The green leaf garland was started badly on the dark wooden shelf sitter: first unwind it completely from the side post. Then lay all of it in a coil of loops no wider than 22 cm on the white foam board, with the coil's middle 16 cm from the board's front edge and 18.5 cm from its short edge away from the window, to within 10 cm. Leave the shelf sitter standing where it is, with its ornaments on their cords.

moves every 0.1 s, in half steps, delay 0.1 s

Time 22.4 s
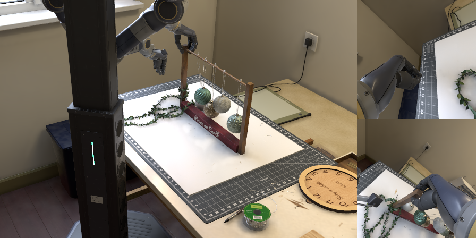C531 R513684705507600505584491554012t517535624i519563625m504561625r488557622l472559609e441661630 L487732751506599510447512416000t514457622i522449626m504450625r488450622l473447609e428679658

hold
hold
hold
hold
hold
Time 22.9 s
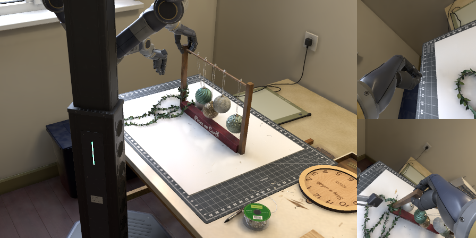C531 R513684705507600505584491554012t516535623i519563625m504561625r488557622l473559609e441661630 L487732751506599510447512416000t514457622i522449626m504450625r488450622l473447609e428679658

hold
hold
hold
hold
hold
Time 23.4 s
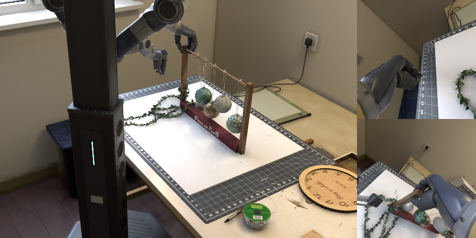C531 R513684705507600505584491554012t516535623i519563625m504561625r488557622l473559609e441661630 L487732751506599510447512416000t514457622i522449626m504450625r488450622l473447609e428679658

hold
hold
hold
hold
hold
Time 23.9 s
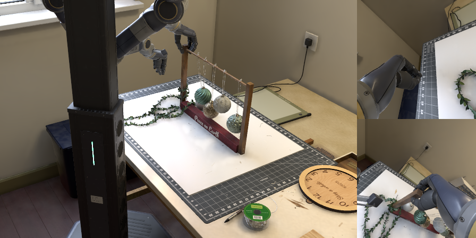C531 R513684705507600505584491554012t516535623i519563625m504561625r488557622l473559609e441661630 L487732751506599510447512416000t514457622i522449626m504450625r488450622l473447609e428679658

Rt495532484i500475489l499500500
hold
hold
Rt497520492i503483494m501493497 L516502481497510501500t500500499i501498501m499500500r500499500l500499500
Rt500504499i501497499m500499499 L535506460495520502500t500508501i501491502m500493501r500492500l499493501
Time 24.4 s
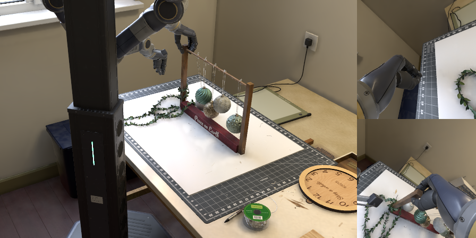C531 R513684706507600505584491554012t515535623i516563625m503562625r488557622l472559609e441661630 L487732751506599510446512416000t514457622i522449626m504450625r488450622l473447609e428679658

Rt501499500i501501500m500501500r500501500l501501500 L544506449494526504500t500518501i501483501m499481502r500487500l500489500
Rt501498500i499503500m500503500r500503500l501503500 L547508446492530503500t500522501i499480500m500481500r500484500l500485500
Rt500497500i500503500m500504500r500505500l500504500 L547512446492530503500i499486499m500486499r500489499
Rt500493500i500506500m500506500r500509500l500509500 L547516447494528504500t500508500r500490500l501491500
Rt499487500i502509500m500510500r500510500l499514500 L546520449494530504500t500502501l500494500
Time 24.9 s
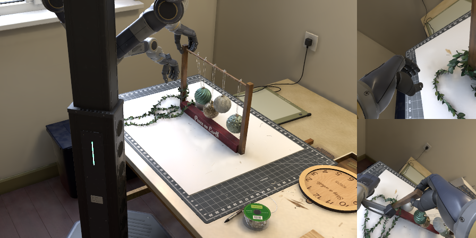C531 R513684705507600505584491554020t516531624i518567625m503565625r488561622l473562609e441661630 L499736736504600502426505433034t514478623i522429626m503430625r487433621l472431610e429678658

Rt500490500i502506500m501507500r500510500l500511500 L543524450497530503500t501500501i499499499e519488505
R499500504i502503500r500508500l500507500 L537524456497524503500i499500499r500499500
R497500507i502500500 L529518464497518501500t501499500
R496498505 L514510482500510500500t501499500i499501500
L502502494500504500500t500499500
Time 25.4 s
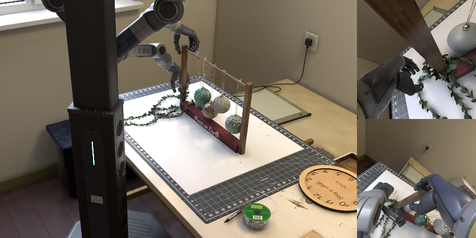C531 R513684707507600505584491554038t515520624i520574625m504573625r487573622l472575609e441661631 L509741726501600498413500450036t515479624i521428625m504429625r487428622l472426610e433676660

hold
R498500499
hold
Rt500504500i500495500m500496500r500495500l500495500
hold
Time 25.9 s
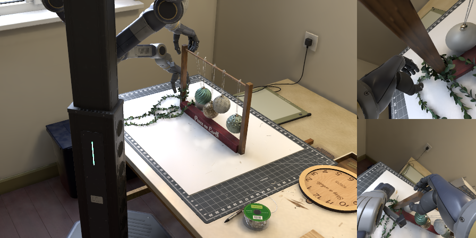C531 R513684707507600505584491554038t515520624i521573625m504573625r487574622l473575609e441661631 L509742725501600498412500452034t515478624i521429626m504429625r487428622l472426610e433675660

Rt500504500i500495500m500496500r500495500l500495500
R499498497t500504500i500495500m500496500r500495500l500495500
Ri500495500m500496500r500495500l500495500
Rt500503500i500495500m500496500r500495500l500495500
Rt499503500i500494500m500496500r500494500l500495500
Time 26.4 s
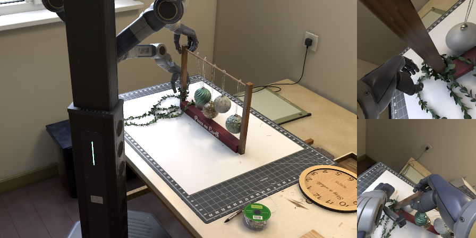C531 R513684707507600505584491554024t516526624i521565626m504566625r487565622l472567609e441661631 L509742725501600498412500452034t515478624i521429626m504429625r487428622l472426610e433675660

Rt499503500i500495500m500496500r500495500l500495500
Rt500503500i500494500m500496500r500494500l500495500
Rt500499500i500498499m500496500r500494500l500495500
Ri500499499m500496500r500494500l500495500
Rm500496500r500494500l500495500
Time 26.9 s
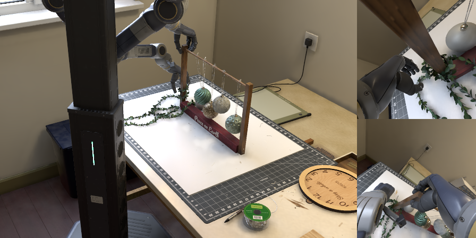C531 R513684707507600505584491554018t515527624i521560626m504560625r487557622l472559609e441661632 L509742725501600498412500452034t515478624i521429626m504429625r487428622l472426610e433675660

Rm500495500r500495500l500495500
Rt501509498i500497499m500499499r500501500l500499500
Rt502524493i499490497m500496498l500501500
Rt504537485i499483493m500492495
Rt505538483i499481492m500488494
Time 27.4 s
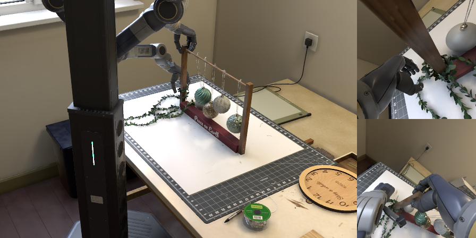C531 R513684707507600505584491554014t515530624i521559625m504560626r487554622l472556609e441661632 L509742725501600498412500452034t515478624i521429626m504429625r487428622l472426610e433675660

Ri499478490m501486493r500499500l500499500
Rm501485493r500498500
Rt507535484i498481492m502481492r500497500l501497499
Ri500494498m502477490l502496499
Rt509533484i500497500m502476489r500498499l502495499
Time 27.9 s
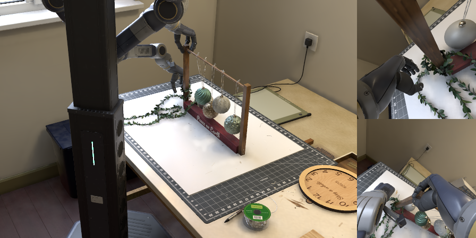C531 R513685707507600505583491554003t512536623i520545620m503563627r487553622l472557609e441661631 L509742725501600498412500452034t515478624i521429626m504429625r487428622l472426610e433676660

Ri500499500r501493497
R500498496
Rt509534483m497475487l501495498
R500498496
Rr501497498
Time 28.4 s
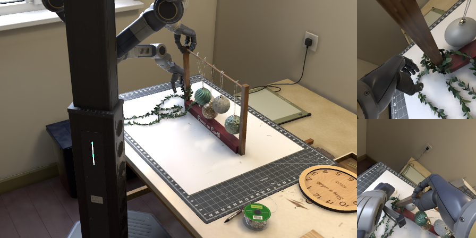C531 R513684707507600505583491555003t513535623i521545621m507563627r487551622l472555609e441661631 L509742725501600498412500452034t515478624i521429626m504429625r487428622l472426610e433676660

hold
hold
Rt509534482i499500500
hold
Ri500501500m500474486
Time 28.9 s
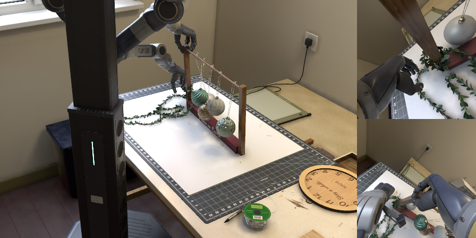C531 R513684707507600505583491555003t513535623i521545621m506563627r488551621l472554609e441662631 L509742725501600498412500452034t515478624i521429626m504429625r487428622l472426610e433676660

hold
hold
hold
hold
hold
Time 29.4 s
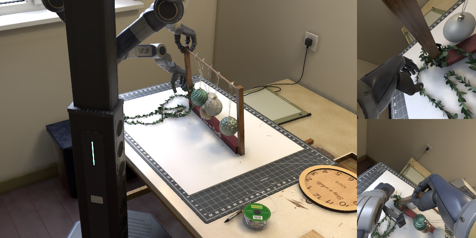C531 R513684707507600505583491555003t514536623i521546621m502563627r488550621l472553608e442662631 L509742725501600498412500452034t515478624i521429626m504429625r487428622l472426610e433676660

Rt508533483i500501501l502499500
hold
hold
hold
Rm504473485r500498499l500499500
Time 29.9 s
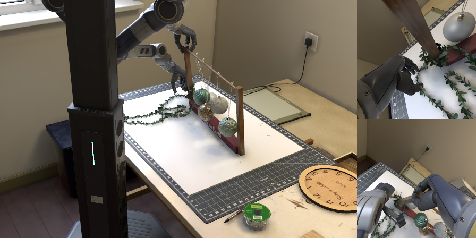C531 R513684707508600505583491555003t515536623i521546622m502563627r488550621l473553609e442662631 L509742725501600498412500452034t515478624i521429626m504429625r487428622l472426610e433676660

hold
hold
hold
Ri500502501m503473484l500498499
hold
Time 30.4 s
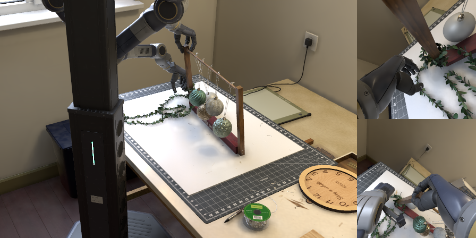C531 R513684707508600505583491555003t515536623i521546622m502563627r488550621l472552609e442662631 L509742725501600498412500452034t515478624i521429626m504429625r487428622l472426610e433676660

hold
R499498497
hold
Rt506533483m502472483l500499500
hold
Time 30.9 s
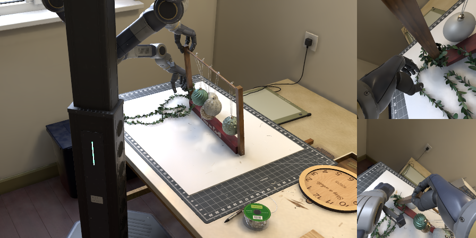C531 R513685707507600505583491555004t516536623i521547622m504563627r488550621l472552608e442662631 L509742725501600498412500452034t515478624i521429626m504429625r487428622l472426610e433676660

hold
hold
hold
hold
hold
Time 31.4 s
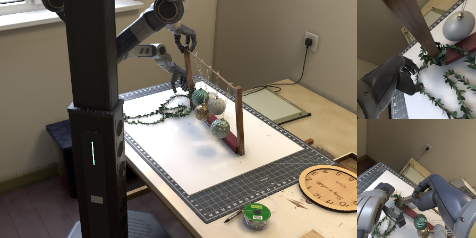C531 R513685707507600505583491555004t515536623i521548622m503562626r488550621l472552609e442662631 L509742725501600498412500452034t515478624i521429626m504429625r487428622l472426610e433676660

hold
hold
hold
Rt505533483r500499500
hold
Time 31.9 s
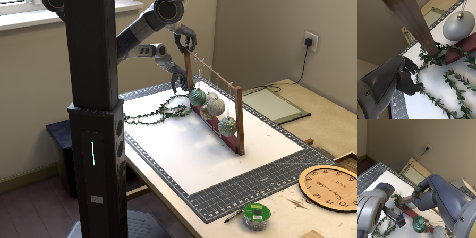C531 R513685707508600505583491555004t515536623i521548622m503562626r488550621l472552609e442662631 L509742725501600498412500452034t515478624i521429626m504429625r487428622l472426610e433676660

hold
hold
hold
hold
hold
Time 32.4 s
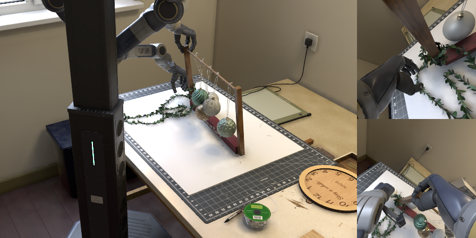C531 R513684707508600505583491555004t515536623i521548622m502562626r488550621l472552609e442662631 L509742725501600498412500452034t515478624i521429626m504429625r487428622l472426610e433676660

hold
hold
hold
hold
hold
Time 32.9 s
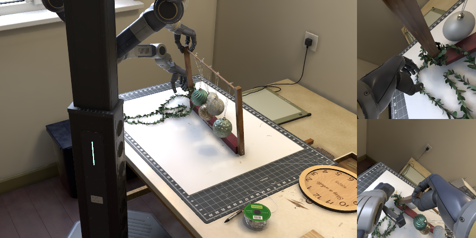C531 R513685707508600505583491555004t515536623i521548622m502562626r488550621l472552609e442662631 L509742725501600498412500452034t515478624i521429626m504429625r487428622l472426610e433676660

hold
Rt505532484e514518501
Re533536498
Re542540497
Re544538498
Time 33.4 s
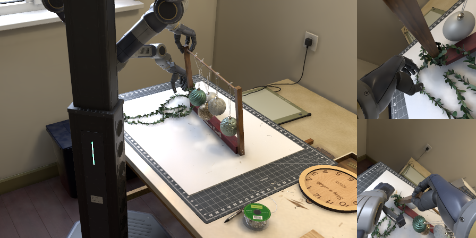C531 R513685707508600505583491555004t515536623i521548622m502562626r488550621l472552609e445666630 L509742725501600498412500452034t515478624i521429626m504429625r487428622l472426610e433676660

R499498497499502502500e540532501
R499498497497498503500e520514510
R497496497496496505500e500498517
R497496497497496507500
R497496497497496507500 L499498497
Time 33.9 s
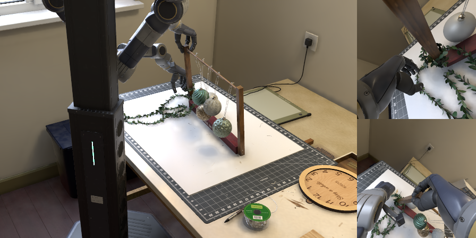C531 R513684707506600503582493557004t515536623i521548622m502562626r488550621l472551609e453672630 L510742725501600498412500452034t515478624i521429626m504429625r487428622l472426610e433676660

R497496497495496507500
R497496497495496507500
R497496497495496507500
R496498499495496507500t504532484i500499500r499500500l499500500
R498500499495496507500
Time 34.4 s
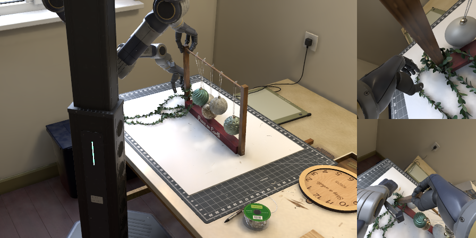C531 R512684706499600499578501562004t515536623i521548622m502562626r488550621l472551609e452671635 L510742725501600498412500452034t515478624i521429626m504429625r487428622l472426610e433676660

R499500497495496507500
R497498497495496507500r500501501l501501500
R497498497496496505500
R499498497497498503500t503532484i500501500m503473484r501498499
R499498497
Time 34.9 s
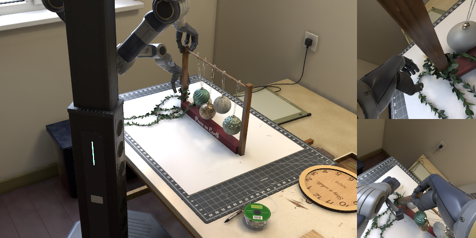C531 R512684706494600495575508566004t515536623i521548623m502562626r487551622l472552609e451669640 L510742725501600498412500452034t515478624i521429626m504429625r487428622l472426610e433676660

hold
hold
hold
hold
hold
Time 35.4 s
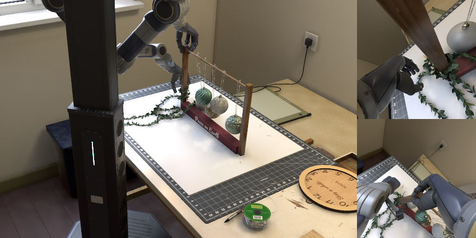C531 R512684706494600495575508566004t515536623i521548622m503563626r487550621l472552609e451669640 L510742725501600498412500452034t515478624i521429626m504429625r487428622l472426610e433676660

hold
hold
hold
hold
hold
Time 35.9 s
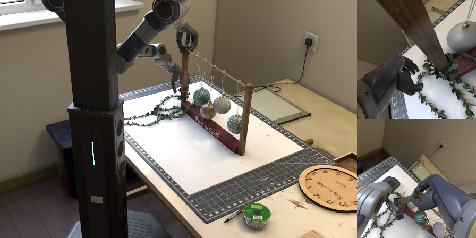C531 R512684706494600495575508566004t515536623i521548622m503563626r487550621l472552609e451669640 L510742725501600498412500452034t515478624i521429626m504429625r487428622l472426610e433676660

hold
hold
hold
Rt502531485r501498499l500499500
hold
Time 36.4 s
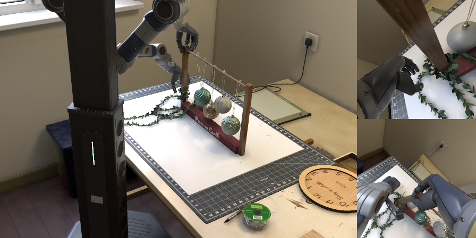C531 R512684706494600495575508566004t515536623i521548622m503563626r487550621l472552609e451669640 L510742725501600498412500452034t515478624i521429626m504429625r487428622l472426610e433676660

hold
hold
Rr500497498
hold
hold
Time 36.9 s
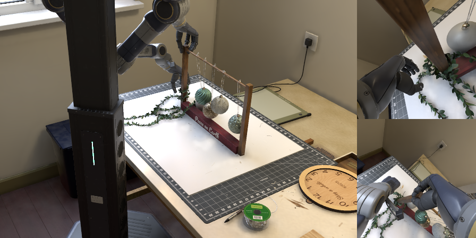C531 R512684706494600495575508566004t515536623i521548622m503563626r488550621l472552609e451669640 L510742725501600498412500452034t515478624i521429626m504429625r487428622l472426610e433676660

hold
hold
hold
hold
hold
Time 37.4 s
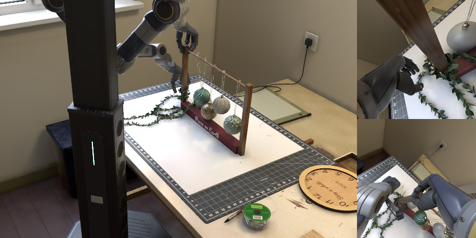C531 R512684706494600495575508566004t515536623i521548622m503563626r487549621l472552609e451669640 L510742725501600498412500452034t515478624i521429626m504429625r487428622l472426610e433676660

hold
hold
hold
hold
hold
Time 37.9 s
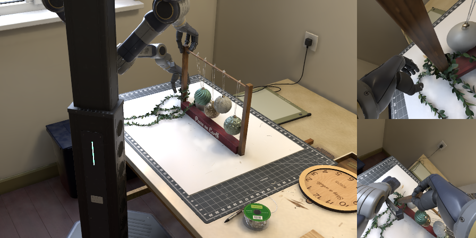C531 R512684706494600495575508566004t515536623i521548622m503563626r487549621l472552609e451669640 L510742725501600498412500452034t515478624i521429626m504429625r487428622l472426610e433676660

hold
hold
hold
hold
hold
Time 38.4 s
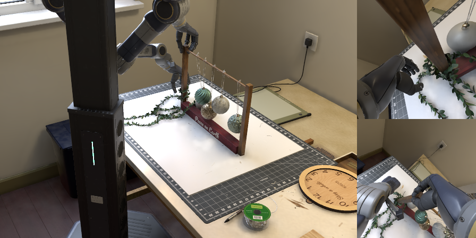C531 R512684706494600495575508566004t515536623i521548622m503563626r487549621l472552609e451669640 L510742725501600498412500452034t515478624i521429626m504429625r487428622l472426610e433676660

hold
hold
hold
hold
hold
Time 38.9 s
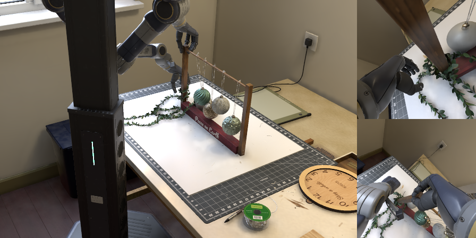C531 R512684706494600495575508566004t515536623i521548622m503563626r487549621l472552609e451669640 L510742725501600498412500452034t515478624i521429626m504429625r487428622l472426610e433676660

hold
hold
hold
hold
hold
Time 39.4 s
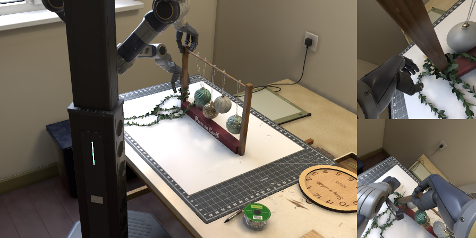C531 R512684706494600495575508566004t515536623i521548622m503563626r487549621l472552609e451669640 L510742725501600498412500452034t515478624i521429626m504429625r487428622l472426610e433676660

L512510503502504494500
L522522504502506490500
L516528502501504492500e502492529
L506526500501502496500e497496525
L498516499
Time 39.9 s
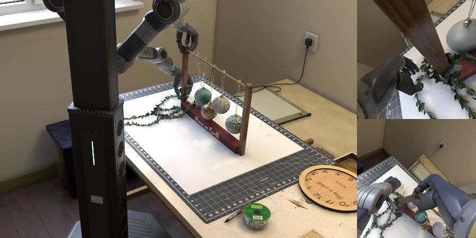C531 R512684706494600495575508566004t515536623i521548622m503563626r487549621l472552609e451669640 L513746726506600499411505454034t515478624i521429626m504429625r487428622l472426610e434674664

hold
L499498497
hold
hold
hold
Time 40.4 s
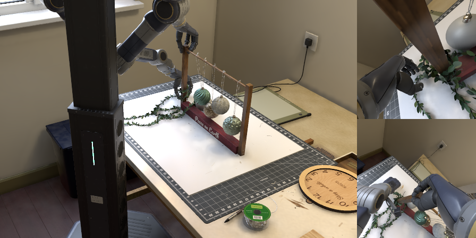C531 R512684706494600495575508566004t515536623i521548622m503563626r487549621l472552609e451669640 L513748726506600499411505455034t515478624i521429626m504429625r487428622l472426610e434674665

hold
hold
hold
hold
hold
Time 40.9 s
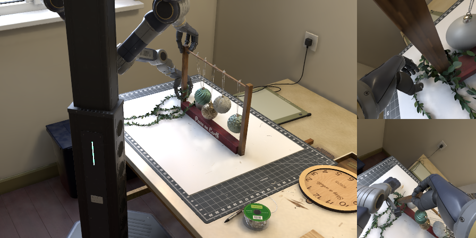C531 R512684706494600495575508566004t515536623i521548622m503563626r487549621l472552609e451669640 L513748726506600499411505455034t515478624i521429626m504429625r487428622l472426610e434674665

hold
hold
L501506498
Rt501531485r500498499 L501514496501498503500
L503514497
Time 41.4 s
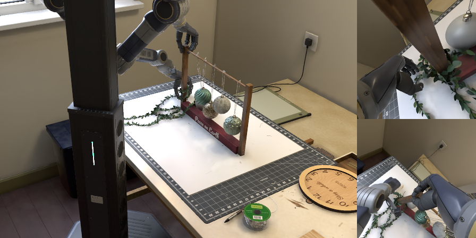C531 R512684706494600495575508566004t515536623i521548622m503563626r487549621l472552609e451669640 L514750726506600499411505454034t515478624i521429626m504429625r487428622l472426610e434674665

L503512497501498503500
Rr501499500 L501508498
hold
Lt500498500
hold
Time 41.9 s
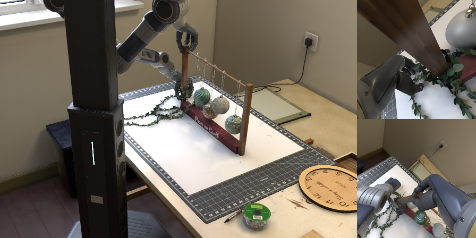C531 R512684706494600495575508566004t515536623i521548622m503563626r488550621l472552609e451669640 L514751726504600500412504453035t515479624i521429626m504429625r487428622l472426610e436672667

Lt500496500i500505500m500504500r500504500l500503500
Lt500495500i500506500m500505500r500505500l500504500
Li500506500r500505500l500504500
Lt500495500i500506500m500505500r500505500l500505500
Lt500494500i500506500m500505500r500505500l500505500
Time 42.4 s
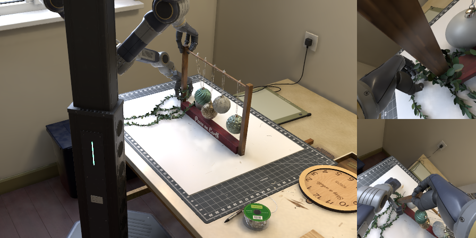C531 R512684706494600495575508566004t515536623i521548622m503563626r488550621l472552609e451669640 L514751726504600500412503453029t515478624i521435626m504434625r487433622l472430610e436672667

Li500506500m500505500r500505500l500506500
Lt500493500i500506500m500505500r500505500l500506499
Lt500492500i500506500m500505500r500505500l500506499
Lt500491499i500506499m500505500r500505500l500506500
Lt500490499i500507499m500505500r500506500l501505500
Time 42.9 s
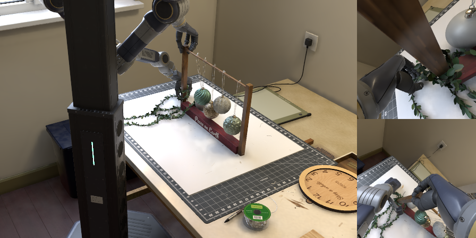C531 R512684706494600495575508566004t515536623i521548622m503563626r488550621l472552609e451669640 L514751726504600500412503453018t515476625i521444626m504442625r487441622l472439609e436672667

Lt500491499i500506500m500505500r500506500l501505500
L497506497t500492499m500505500r500506500l500505500
Lt500492499i500505499m500505500r500506500l500505500
Lt500493500m500506500r500506500l500505500
Lt500493500m500505500l500505500
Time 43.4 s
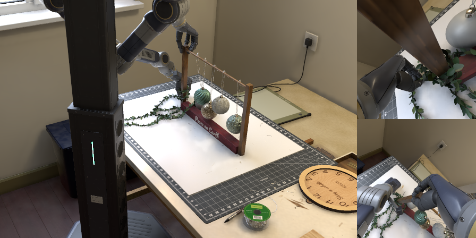C531 R512684706494600495575508566004t515536623i521548622m503563626r488550621l472552609e451669640 L514751726504600500412503453004t515468625i521450625m504449626r487450622l472447609e436672667

Lt500492499
Lt500494498i500501499
Lt502479493i499509496m501506497
Lt504465485i498517492m502510494
Lt506456477i497523489m502513493
